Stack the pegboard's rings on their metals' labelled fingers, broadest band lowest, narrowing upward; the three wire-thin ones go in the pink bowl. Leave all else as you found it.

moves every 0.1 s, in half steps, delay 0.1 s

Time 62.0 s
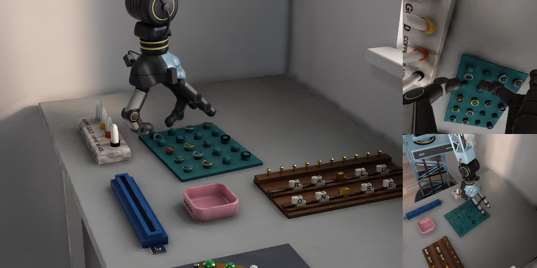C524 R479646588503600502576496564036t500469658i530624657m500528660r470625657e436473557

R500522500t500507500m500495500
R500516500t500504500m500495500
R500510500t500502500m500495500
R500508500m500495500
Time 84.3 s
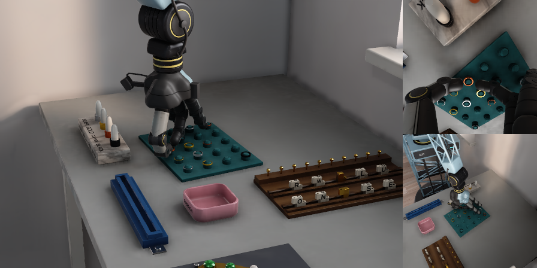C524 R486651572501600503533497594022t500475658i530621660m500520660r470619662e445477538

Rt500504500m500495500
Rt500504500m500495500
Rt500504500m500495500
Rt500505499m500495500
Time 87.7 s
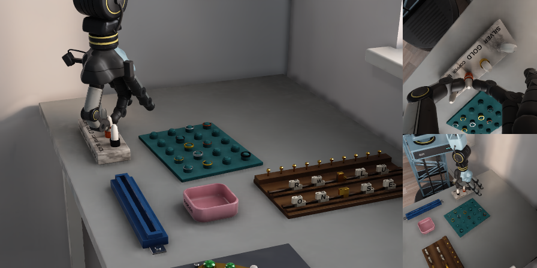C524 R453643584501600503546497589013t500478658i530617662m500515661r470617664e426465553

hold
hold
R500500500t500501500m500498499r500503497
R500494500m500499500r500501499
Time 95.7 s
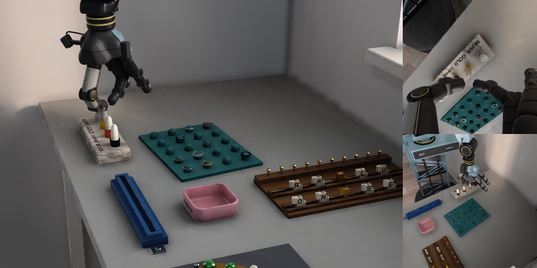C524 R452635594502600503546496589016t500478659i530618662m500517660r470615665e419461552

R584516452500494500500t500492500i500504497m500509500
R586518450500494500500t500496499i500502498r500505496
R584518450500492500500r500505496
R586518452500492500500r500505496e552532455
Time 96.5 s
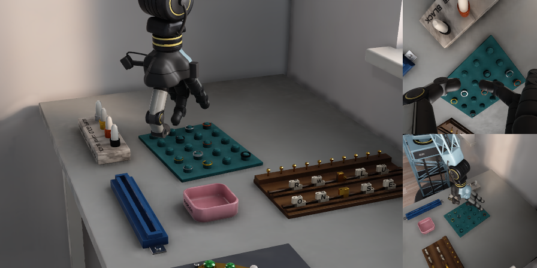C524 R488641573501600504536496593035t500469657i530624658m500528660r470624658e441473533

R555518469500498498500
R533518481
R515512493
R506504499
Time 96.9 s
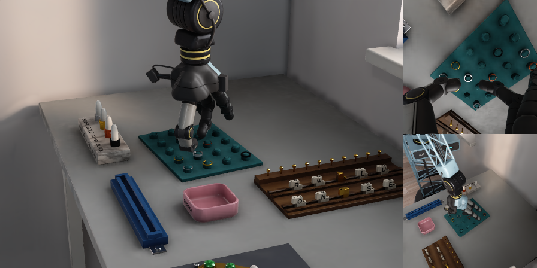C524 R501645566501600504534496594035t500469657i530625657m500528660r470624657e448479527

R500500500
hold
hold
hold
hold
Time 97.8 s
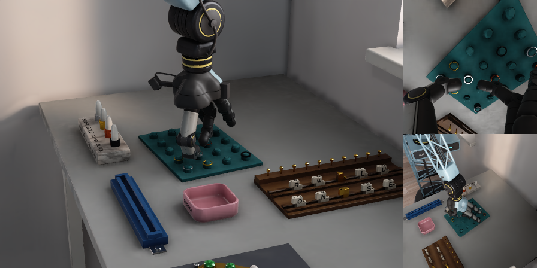C524 R501649566502600503534496594029t500473658i530625657m500525660r470624657e450481528

Rm500495500
Rt500503500m500495500
Rt500503500m500495500
Rt500504500m500495500
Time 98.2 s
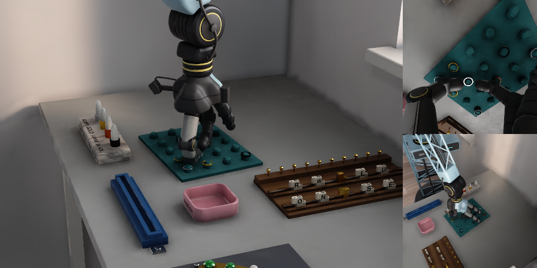C524 R501651566502600503534496594020t500476658i530625657m500519660r470624657e451482529

Rt500504500m500495500
Rt500504500m500495500
Rt500504499m500495500
Rt500500499i500499501m500498499
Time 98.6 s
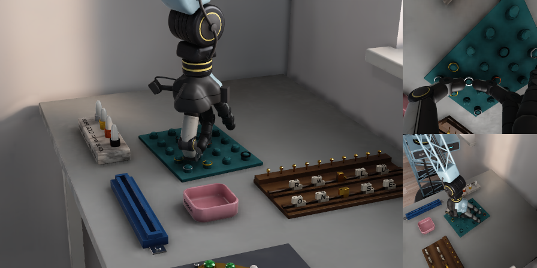C524 R501650566502600503534496594013t500479659i530625657m500515661r470624657e451482529

Ri500497503m500498498r500497502
R500500500i500495504r500496504
R500498500i500496503r500495504
R498492500t500501499m500499499
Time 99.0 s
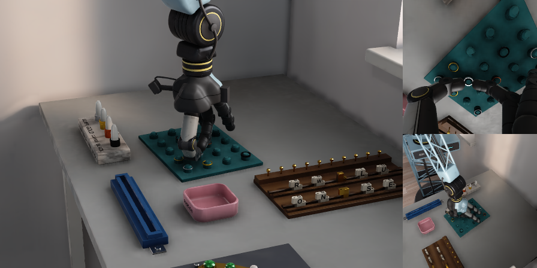C524 R501650566502600503534496594013t500478658i530621660m500514660r470622659e451482529

R495476503i500498502
R486460509500502500500
R462462526
R438472547500504500500i500499500r500499501
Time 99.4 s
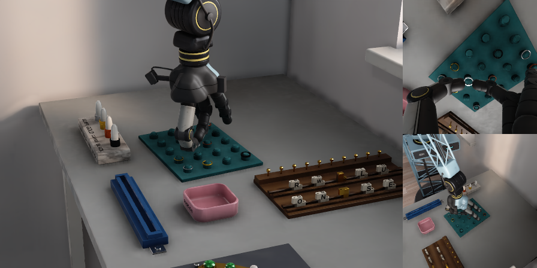C524 R499644568502600503534496594013t500478658i530619662m500515660r470619662e448479528

R422478559i500501499
R417476562500506502500
R414476560500508502500i500499500
R415478562500506500500
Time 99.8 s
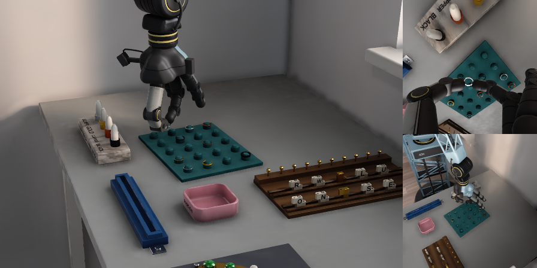C524 R482639580502600503538496592013t500478658i530620661m500515660r470618663e438471537

R415478562500506500500
R415476562500506502500
R415476562500506502500
R415476562500506502500
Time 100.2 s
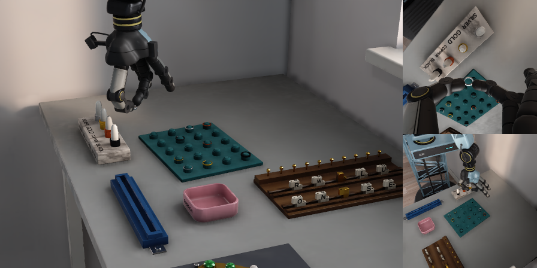C524 R463634594502600503542496590013t500478658i530617663m500515660r470618663e426464548

R418480559
R429486551500504502500
R452504534
R475522519
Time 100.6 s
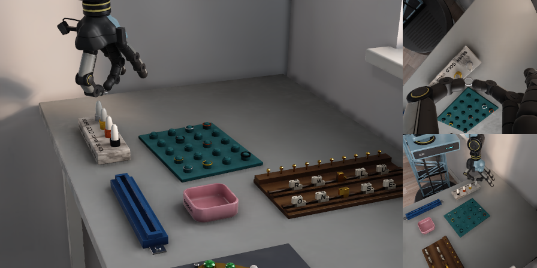C524 R447630606502600503546496589013t500478658i530617663m500515660r470618663e415459556

R491522506
hold
R498500500
hold
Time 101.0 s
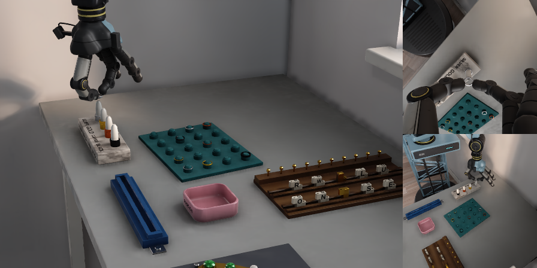C524 R445634607502600503546496589013t500478658i530617663m500515660r470618663e416461560

hold
hold
hold
R502508500
R502516500
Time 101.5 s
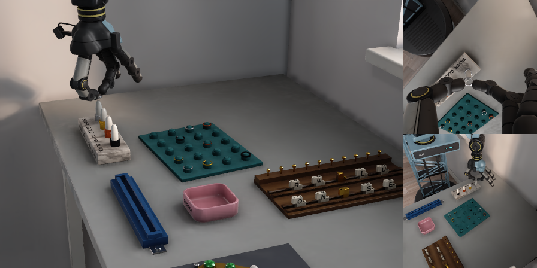C524 R445634607502600503546496589013t500478658i530617663m500515660r470618663e416461560

R500526500
R500532500
R502538500
R500538500
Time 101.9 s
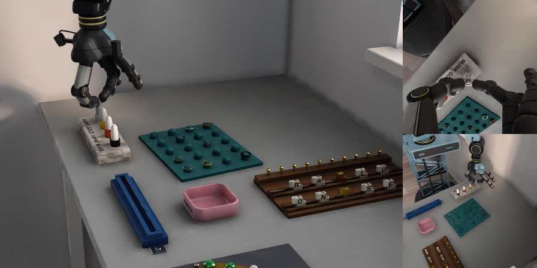C524 R445639607502600503546497589013t500478658i530617663m500515660r470618663e420464564

R500522500
R500506500
R500500500
hold
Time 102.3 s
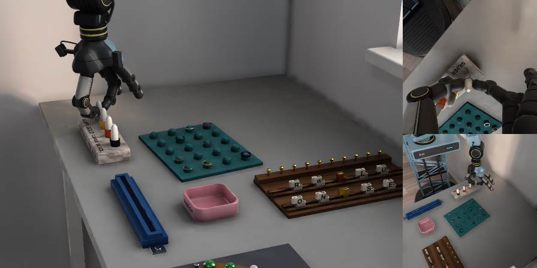C524 R445644607502600503546497589013t500478658i530617663m500515660r470618663e422467568

hold
R500498500t500501500m500499500
R500494500t500499500m500501500
R500472500
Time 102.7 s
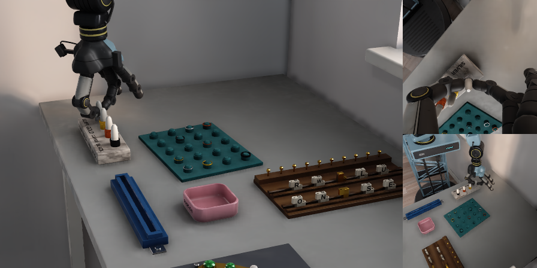C524 R445644607502600503546496589013t500478658i530617663m500515660r470618663e422467568

R504450497t500499500m500502500
R518450488t500498500m500502500
R537464480t500496500i500503498m500506500r500503498
R556486472t500493500i500505496m500509500r500505496
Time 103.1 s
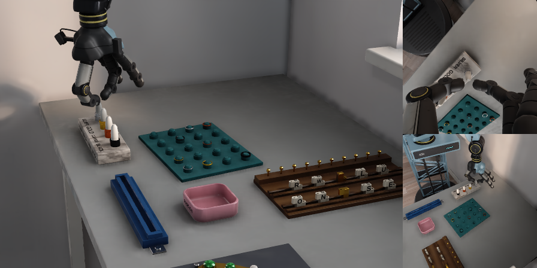C524 R446636606502600503546496589016t500477658i530617663m500516660r470618663e418462561

R567502466t500491501i500505496m500511500r500505496
R572512463t500494500i500505496r500504497
R574512461t500497500i500503498m500505500
R572512461i500503498r500501499
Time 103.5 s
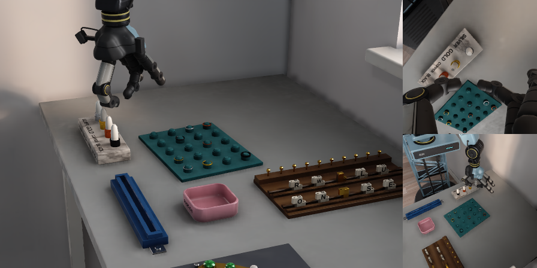C524 R460635600501600503546496589033t500469658i530622659m500526660r470623658e425464554

R574512463r500501499e540522467
R572512463e538522468
R572510461t500501500r500503497e536522468
R572510461e535522471
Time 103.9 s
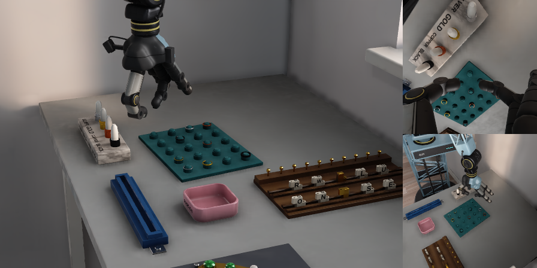C524 R476638591501600503546497589036t500469658i530625657m500528660r470623659e434469546

R574512461e535524471
R572512461e535526471
R572510463e533526471
R572510463e533526473
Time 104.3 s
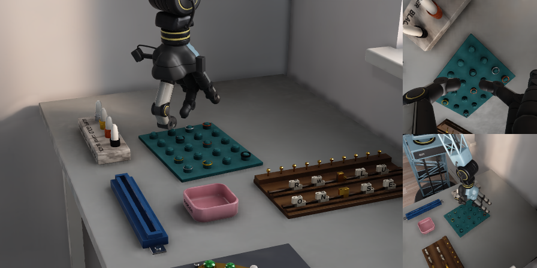C524 R492640583501600503546496589036t500469658i530625657m500528660r470622659e442474539

R572512463e533528473
R572512461e531530471
R572512463e531532471
R572510463e531532473
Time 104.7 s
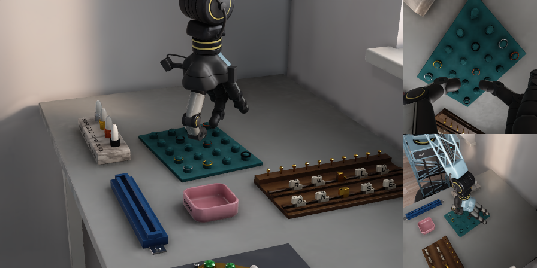C524 R508643574501600503546496589035t500469658i530625657m500528660r470622659e450481532

R570510463e530532476
R561510467e524528479
R548506474e519522484
R526504487e511512492
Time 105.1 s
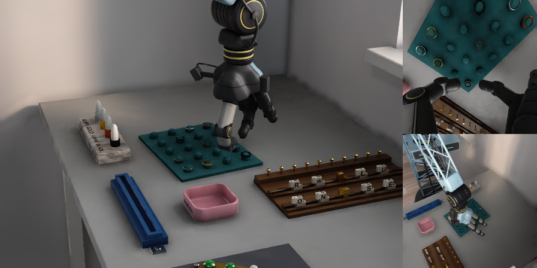C524 R522645567501600503546496589035t500469658i530625657m500528660r470622659e456488526

Re502504500
R500500500
hold
hold
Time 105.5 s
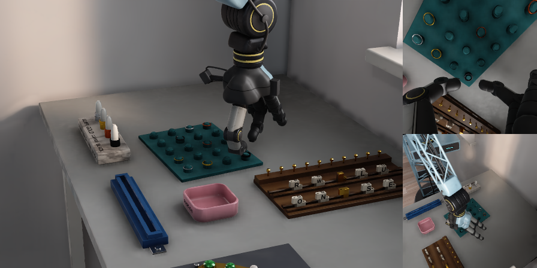C524 R526646565501600503546496589035t500469658i530625657m500528660r470622659e457490525

hold
hold
R500512500t500503500m500497500r500502498
R500524500t500505500m500495500
R500526500
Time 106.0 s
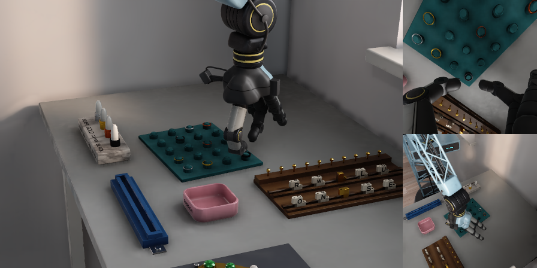C524 R526646565502600503546496589035t500470658i530625657m500528660r470622659e458490525

R500516500t500504500m500495500r500503497
Rt500503500m500495500
Rm500495500
Rt500503500m500495500
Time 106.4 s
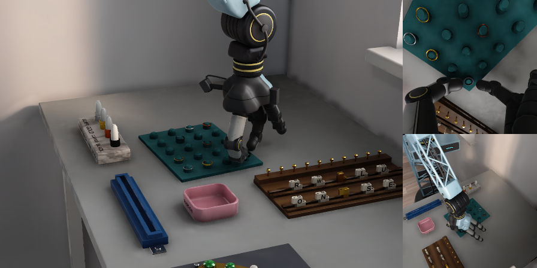C524 R526650565502600503546496589024t500475658i530625657m500522660r470621660e460492526

Rt500504500m500495500
Rt500504500m500495500
Rt500504500m500495500
Rt500504499m500495500
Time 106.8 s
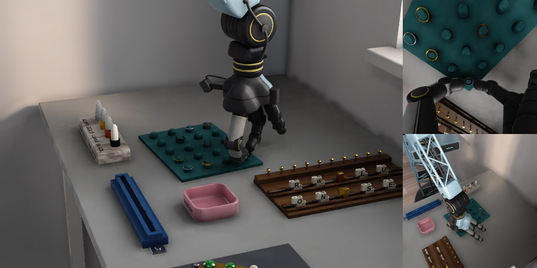C524 R526650565502600503546496589015t500478658i530625657m500516660r470621660e460492526

Rt500500499i500499501m500499499
Ri500497503r500502498
R500498500i500495504m500499498r500501499
Rt500502499i500497503m500498499
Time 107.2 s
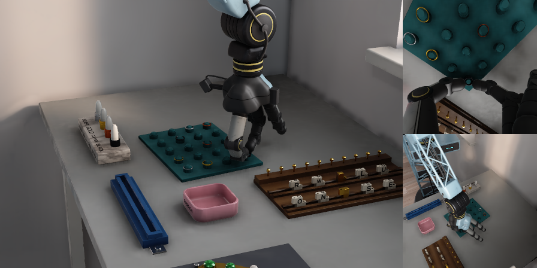C524 R526650565502600503546496589013t500479658i530624657m500515660r470621661e460492526

R500494500
R494478501i500497502r500502498
R484460501i500499501
R454460503m500497499r500502498
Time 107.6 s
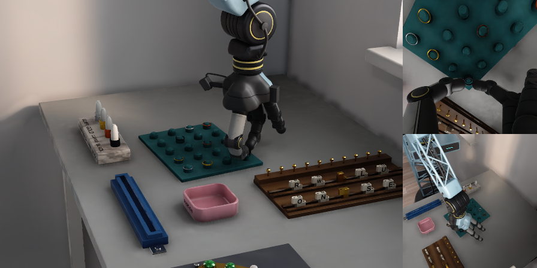C524 R526648565502600503546496589013t500479658i530621660m500515660r470619662e458491526

R424472507i500499501
R404476511i500500499
R398476512
R396476513i500500499
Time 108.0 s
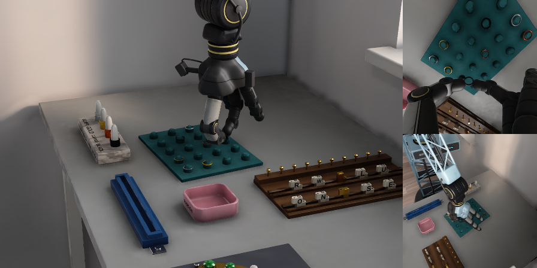C524 R511641566502600503546496589013t500479658i530619662m500515660r470617664e449480527

R396478511t500501500i500499501
R396476511
R396476511
R398476510
